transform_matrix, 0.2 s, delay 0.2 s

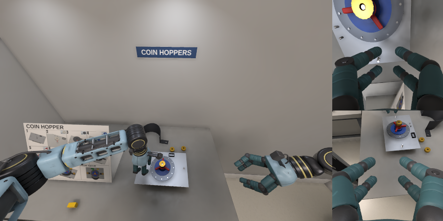R 286 -302 227, 20 76 -62, 97 -26 0, 38, tips 19 -27 131, 19 27 131, -19 27 131, -19 -27 131. L 410 64 114, 1 -1 -100, -96 29 -1, 20, tips 19 19 130, 19 -17 130, -19 -17 129, -19 18 129. Base. Camera 138 -11 663, 77 -8 -63, -11 -99 0
right matrix: 0.162 0.966 0.202 0.286 0.598 -0.259 0.759 -0.302 0.785 -0.002 -0.620 0.227; gripper: 0.038; thumb: 0.019 -0.027 0.131; index: 0.019 0.027 0.131; middle: -0.019 0.027 0.131; ring: -0.019 -0.027 0.131
left matrix: -0.291 -0.957 0.008 0.410 -0.957 0.291 -0.007 0.064 0.004 -0.010 -1.000 0.114; gripper: 0.020; thumb: 0.019 0.019 0.130; index: 0.019 -0.017 0.130; middle: -0.019 -0.017 0.129; ring: -0.019 0.018 0.129
base: 0.000 0.000 0.000

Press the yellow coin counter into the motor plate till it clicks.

right matrix: 0.162 0.966 0.202 0.286 0.599 -0.259 0.758 -0.302 0.784 -0.002 -0.620 0.227; thumb: 0.019 -0.026 0.131; middle: -0.019 0.028 0.131; ring: -0.019 -0.028 0.130
left matrix: -0.213 -0.977 -0.003 0.380 -0.977 0.213 0.001 0.174 0.000 0.003 -1.000 0.099; gripper: 0.030; thumb: 0.019 0.023 0.131; index: 0.019 -0.023 0.131; middle: -0.019 -0.023 0.131; ring: -0.019 0.023 0.131
